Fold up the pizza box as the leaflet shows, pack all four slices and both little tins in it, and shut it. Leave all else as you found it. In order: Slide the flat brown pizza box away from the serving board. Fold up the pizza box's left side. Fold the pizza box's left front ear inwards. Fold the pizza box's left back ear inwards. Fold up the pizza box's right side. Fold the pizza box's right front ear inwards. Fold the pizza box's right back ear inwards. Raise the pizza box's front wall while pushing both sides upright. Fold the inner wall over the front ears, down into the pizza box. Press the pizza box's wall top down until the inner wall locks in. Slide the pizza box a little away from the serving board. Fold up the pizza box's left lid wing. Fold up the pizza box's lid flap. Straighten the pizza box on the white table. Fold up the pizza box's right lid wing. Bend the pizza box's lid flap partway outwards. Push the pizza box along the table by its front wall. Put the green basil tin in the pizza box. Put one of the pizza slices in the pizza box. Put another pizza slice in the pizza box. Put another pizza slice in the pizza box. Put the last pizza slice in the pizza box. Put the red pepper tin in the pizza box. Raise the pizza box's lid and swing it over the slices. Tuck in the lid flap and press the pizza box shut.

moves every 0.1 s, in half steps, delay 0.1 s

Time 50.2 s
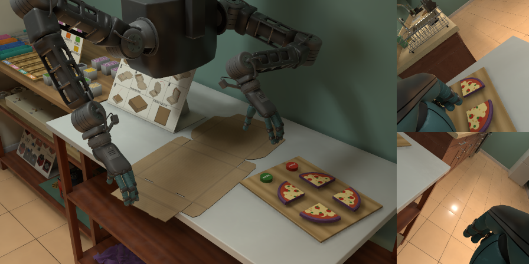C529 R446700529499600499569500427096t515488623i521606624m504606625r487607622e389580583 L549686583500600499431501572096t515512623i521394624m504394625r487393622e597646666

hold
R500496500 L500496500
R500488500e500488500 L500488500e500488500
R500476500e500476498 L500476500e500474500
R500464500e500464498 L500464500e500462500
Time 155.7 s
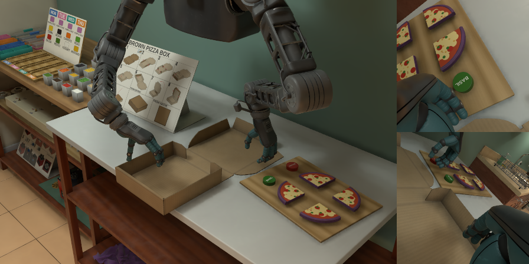C529 R457710583508600495596491475096t515490624i521604625m504604625r487605621e419654675 L549716603468589533438454564050t515486624i521421626m504421625r487420622e572624529

R522546484502466508500 L544536512514502514500e560476522
R522566486502466510500 L518542504e522504516
R516580488502472508500 L500530500
R512582492502480506500
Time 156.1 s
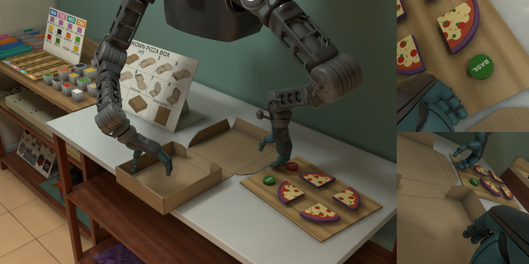C529 R462719579502600499600498500096t515490624i521604625m504604625r487605621e422653661 L559723607460581543445441559050t515486624i521421626m504421625r487420622e587619534

R508562498 L498502500
R502538500500496502500 L498502500
R498520500
hold
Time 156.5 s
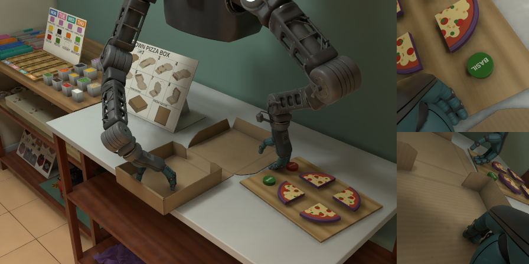C529 R463731578501600500600499510096t515490624i521604625m505604624r487605621e428653654 L559725607460581543444442559049t515486624i521422625m504421625r487420622e586620534

Rm498500502 Li500498500
hold
R498516506502502502500t498500500 Li500497500m499499500
R496514504510502496500m497500503 L502500500
R496512502518502488500m497500502 L504500498e514492504
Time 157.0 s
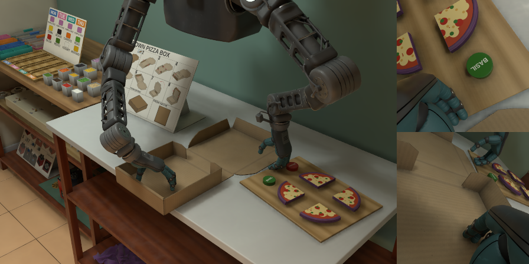C529 R463731578502600500599498510096t516490624i521604625m505605624r487605621e428653654 L559725607460581542444442559048t515485624i521423625m504422625r487420622e586620534

R492510498522502482500 Li500497500
R492510500522502478500i500499500m499501500 L502500500502500502500
R494510504514502484500t499506502i500497501m501500500 L492502510510500508500i501496500m500498500e512492502
Rt499511503i500495502m501497500 L482504522518500516500e518490508
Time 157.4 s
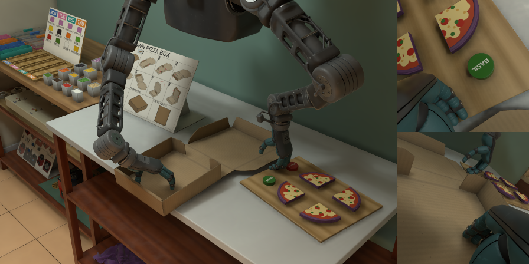C529 R463730577513598513599486508096t516489623i521604625m503605626r487605621e431650645 L559725606460581543445441559049t515485624i521422625m503421625r487420622e588619535

R498514510t499509502 L474506530522500520500i501496501e518492510
R498514510500500498500t499508502i500498501m500497500 L474506530522500520500m501497501
R502516512492500508500t498505502i500502500 L480508522514500514500i499501500
R504512516482500518500t498504501m500498500 Li499503500
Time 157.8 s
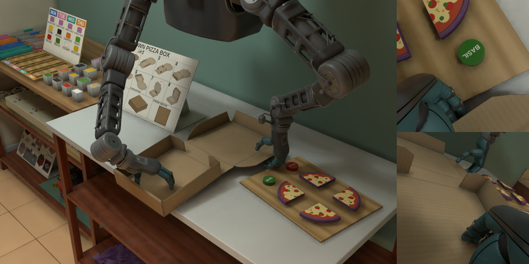C529 R463730577514598514599485508096t517490624i521599626m504605626r487605621e431650644 L555724611451570553452428551050t515485624i522418626m504424624r487420622e591617536

R506490516480500518500t498502500i500503499m500498500 Lm500495501
R512468518484498512500t499501500 L500502500502500502500i500503500
R536464536490486506500t500496499i500503499m500501500
R562480562496472502500t500496499m500501500
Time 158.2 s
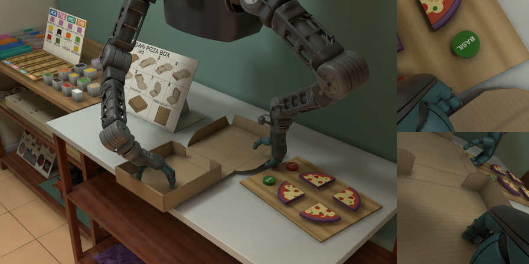C529 R464728579501600501599499510094t515493625i521602625m504603625r487605621e427653655 L554725613450567554454426549050t515485624i521420626m504422626r487420622e591618536

R576496580500464500500 Lm500496500
R580500582502462500500 L500502500
R580500582500462500500
R582500582500464500500 Lm500496500
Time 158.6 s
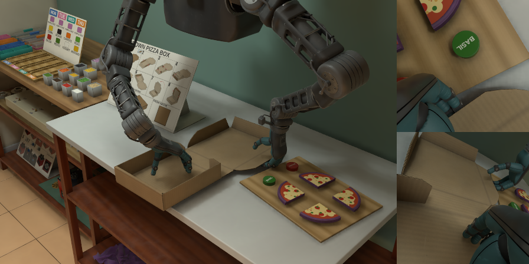C529 R478725594499600500594501533096t515490624i521604625m504604625r487605621e427656663 L554725613450567555454426549049t515485624i521421626m504421626r487420622e591617536

R580502582500464500500
R580502580500462500500
R580500580500462500500
R576502578500464500500
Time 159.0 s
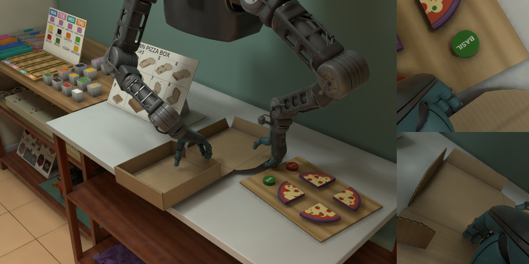C529 R495726611499600499582502558096t515490624i521604625m504604625r487605621e431658667 L554725613450567555454426549050t515485624i521421626m504421625r487420622e591617536

R556520556500474500500
R532538532502486500500
R512540514502494500500 Lm499497500
R502536504
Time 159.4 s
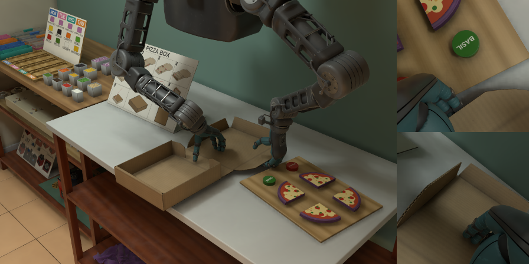C529 R507729624499600499569502573096t515490624i521604625m504603625r487605621e436660667 L554725613450567555454426549050t515485624i521421626m504421625r487420622e591617536

R498532502m500504501 Li500502499r500502500
Rm500505502 Lr501503500
Rm499505502 Li500503499
Rm498506502 Lm500498499r501504499
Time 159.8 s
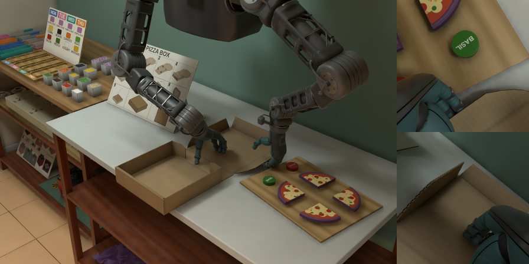C529 R508731624502600501568498574096t515489623i521604625m505601624r487605621e438660667 L554725613450567554454426549051t515485624i521420625m504420626r487419622e591618536

Rm498507502 Li500503500
Lr500504499
Rm498508503 Li500503500
Rt499501500m498509503 Lr500504499
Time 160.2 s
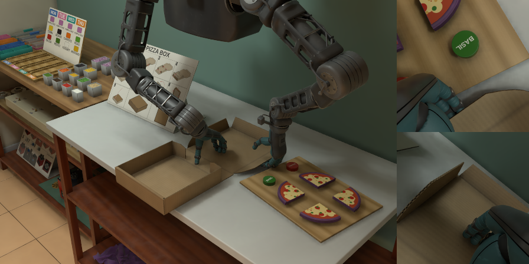C529 R508731624502600501568498574096t515489623i521604625m505601624r487605621e438660667 L554725613450567554454426549050t515485624i521421625m504421626r488420622e591618536

Rm497510502 Li500504500
R498524506m497510502 Lr500504499
Rm497510501
Rm497511501 Lr501504500
hold
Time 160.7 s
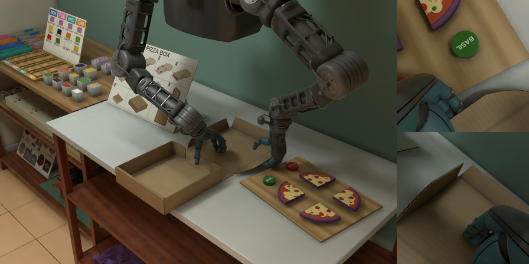C529 R508731624503600501568497574096t515490624i521604625m505602626r487605621e437660666 L554725613450567554454426549049t515485624i521421625m504421625r487420621e591618536

Rm497512500 L500502502498500500500m501497499
Rt500499499m496512500 L494500508488498490500r500505499
L490498514480498482500
Rm496513499 L488492516476498478500
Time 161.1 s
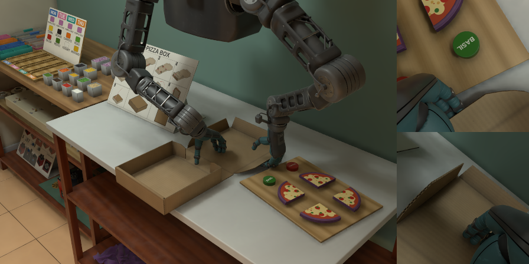C529 R508731623503600501568497574096t515491623i521604625m505602626r487605621e437660666 L553725613453573549449432553050t515485624i521422625m504420625r487420622e590620537

Rt500500499 L486490520476500478500m500501500
Rt500502500m496513499 L484490522476500476500m499502501
Rt500504501m496511499 L482490522476500476500
L480488524476500476500i499504500r501506500
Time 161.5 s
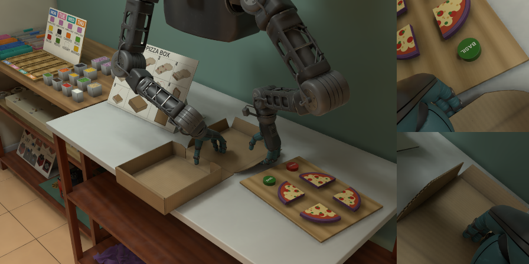C529 R508731623502600501567498574096t516490622i521604625m503610625r487605621e438660666 L552725615467588534439453563051t515485624i521420625m504419625r487419621e583632541

Rm497503500 L476490524474500476500m500502500
Rm498500501 L474490528476500476500
Rm499497502 L470488532480500480500i500505500r501507499
Rm499495502 L468490534486500488500m501503500
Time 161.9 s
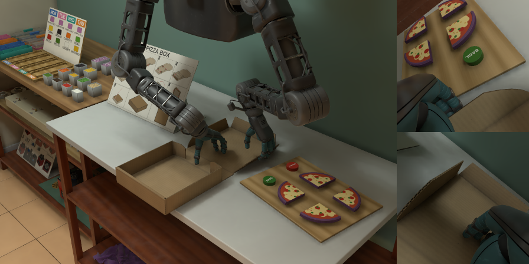C529 R508731624501600500568499574096t516490623i521604625m502614624r487605621e438660667 L549723618484597518433476570051t515485624i520420626m504419626r487419622e574645550

Rt499505501i499500500m499493502 L466494536494500494500i501505500r501507499
Rm500491503 L466502536500500500500i501506500
Rt498505501i499500500m500489503 L468512534508500508500m500503499
Rm500488503 L474520528514500514500
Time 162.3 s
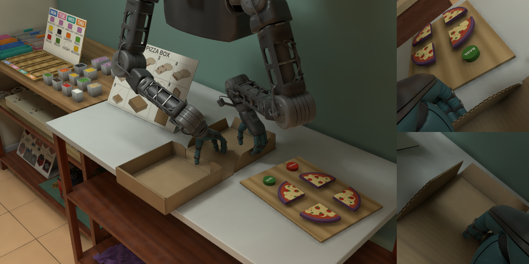C529 R509731624501600500568499574096t516489622i521604625m502613624r487605621e438660667 L543722624488598513432482571050t515485624i521421626m504420626r488423621e567653558

Rm501486503 L480526522518500518500i500505499m500503499r500502500
Rm501485503 L484532516516500514500m500504500r499496500
Rm501483503 L488532512510500510500r499495501
Rm501482503 L492522508506500506500m500499501
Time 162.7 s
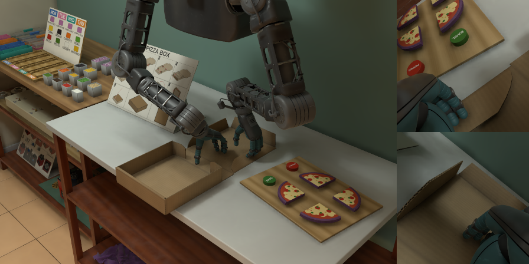C529 R509731624502600500568499574096t516488622i521603625m503612624r487605621e438660667 L540727627479595522434470569048t515485624i521422625m504423625r488424621e567652557

Rt497506501i500501499m500481504 L490518510r500498500
Rm500480504 Li500502501m499496500
Ri500500499m500479504 Lm499495501
Rt497506501i500497501m500478504 Li500501502
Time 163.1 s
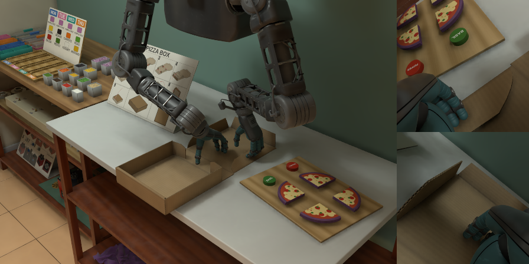C529 R509731624502600501568498574096t516488622i521604624m504611624r487605621e438660667 L541727627479595522434470569047t515485624i521424624m504424624r488421621e567652557

Ri500499501m500477504 L488518510i499501502m500495501
Rt497506501i500501500m500476503 Li499500502
Rt497506501i500502500m500476503 L490514508504500502500m500495501
Rm500475503 L494496504498500496500
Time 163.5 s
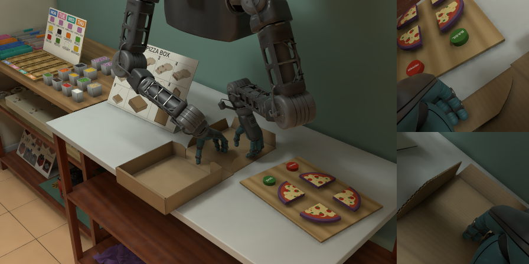C529 R510731624502600501568498574096t515489622i521603625m504609624r487605621e438660667 L540727627479595521434470569048t515485624i521424625m504421625r488421621e567652558

Rm500474503 L502480496492500490500i499499501m500497501
L516472484490500488500i500499500m500500501
Rm501474502 L526476472492500490500m500503500
Rm502474502 L532486466i500498500
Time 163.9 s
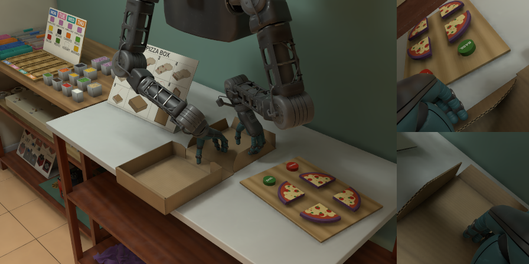C529 R510731625503600501568498574096t513489622i521604625m503607625r487605621e438660667 L543723625486598515432480570050t515485624i521422626m504418626r488421621e566653559

Rt500505501m502473502 L528492468i500499500
L516496480
Rt500505501m501473502 Li500500499
Rt501505501m501474501
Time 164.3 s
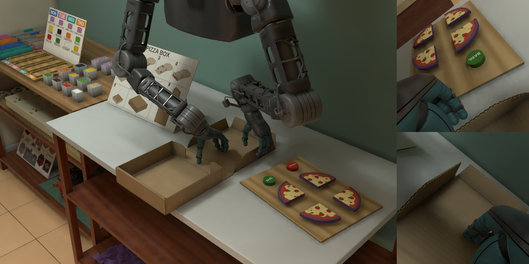C529 R510731625503600501568497574096t513490622i521604625m504604625r487605621e438660667 L548721620487598514432481571050t515485624i521421626m504421626r488421621e570649554

Rt501504501m501476501
Rt502504501m501479501
Rm501482502
Rm500486502 L498502498
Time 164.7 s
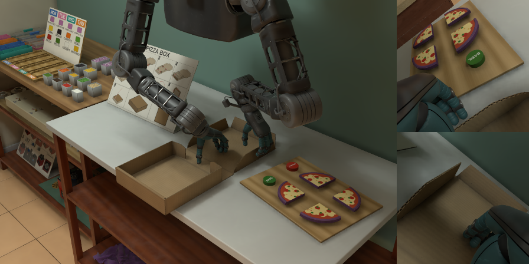C529 R510731625503600501568497574094t514491623i521604625m505595625r487605621e438660667 L548721620487598514432481571050t515485624i521421625m504421626r488421621e570649554

Rt502503501m500489503
Rm500491503
Rt502502501m500493503
Rm500495503
Rt502502500m500497503
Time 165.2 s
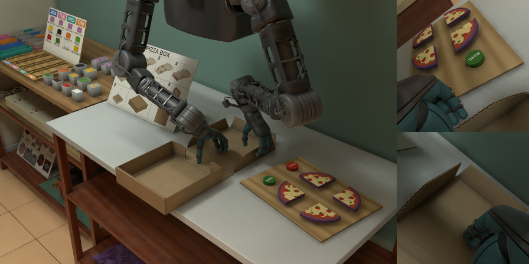C529 R510731625503600501567497574092t514492623i521604625m505595625r487605621e438660667 L548721619487598514432481571050t515485624i521421625m504421626r488421621e570649554

Rt503501500m499499503
Rm499500503
Rt502501501m499501503
Rt502501501m499503503
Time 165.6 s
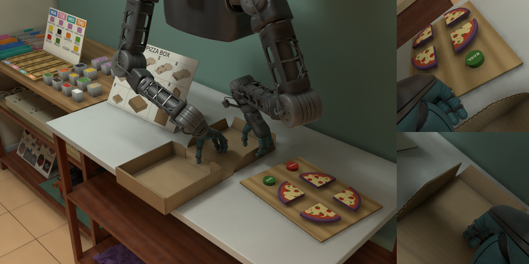C529 R509731624503600501567497574092t516494623i521604625m504597626r487605621e438660667 L547721619487598514432481571050t515485624i521421625m504421626r488421621e570649554

Rm499504502
Rm499505502
Rt502499499m499506501
Rm499507501
Rt502499500m499508501 L500500502
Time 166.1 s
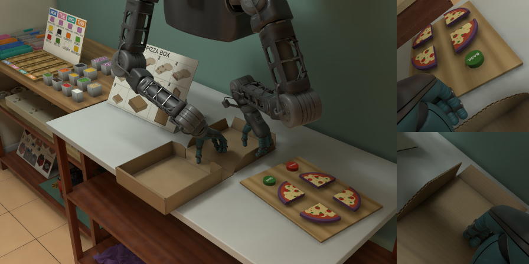C529 R509731624503600501567498574091t516496624i521604625m504599626r487605621e438660667 L547721619487598514432481571050t515485624i521421625m504421626r488421621e570649554

Rm499508501
Rm498509501
Rt501499500m498510501
Rm498511500
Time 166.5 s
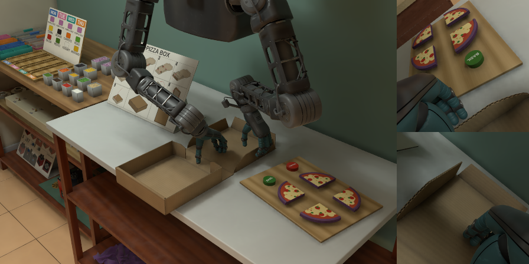C529 R509731624502600500568498574091t516496624i521604625m504600626r487605621e438660667 L547721619487598514432481571050t515485624i521421625m504421626r488421621e570649554

Rt501498499m498511500
Rm498512500
Rm498512500
Rt501497500m498512500
Rm498513499
hold
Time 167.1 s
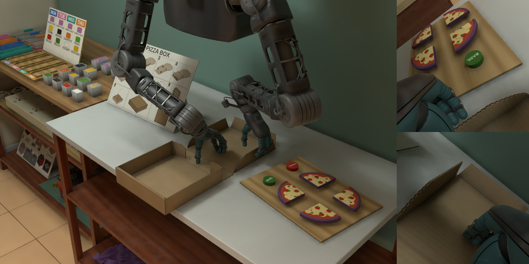C529 R508731623502600500568498574091t516496624i521604625m504601626r487605621e438660666 L547721619487598514432481571050t515485624i521421625m504421626r488421621e570649554

Rm498514499
Rt500499500
hold
Rm499513499
Rt500499499
hold
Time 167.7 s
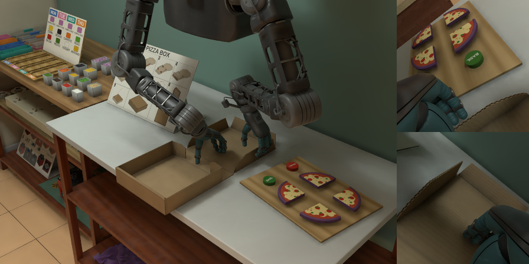C529 R508731623502600500568499574094t516495624i521604625m504604625r487605621e437660667 L547721619487598514432481571050t515485624i521421625m504421626r488421621e570649554

hold
hold
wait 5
Rt499499500
hold
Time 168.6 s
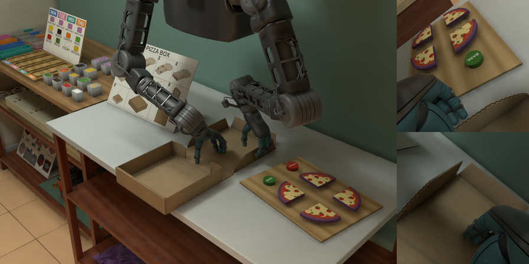C529 R508731623502600500568499573094t516495623i521604625m504604625r487605621e437660666 L547721619487598514432481571050t515485624i521421625m504421626r488421621e570649554

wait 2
Rm500505500
Rm500503501
Rm500502501
Rm500501501
Rm500500501
Rm500499502
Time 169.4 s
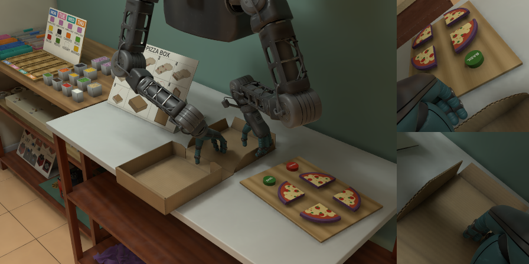C529 R508731624502600500568499573096t516493623i521604625m504610624r487605621e438660667 L547721619487598514432481571050t515485624i521421625m504421626r488421621e570649554

Rm500498502
Rm500497502
Rt498501500m501497502 L504482502502498502500
Rm501496502 L508446504504494504500
Rm501495502 L514440510502486502500
Rm501494502 L518468520500474496500e528500516
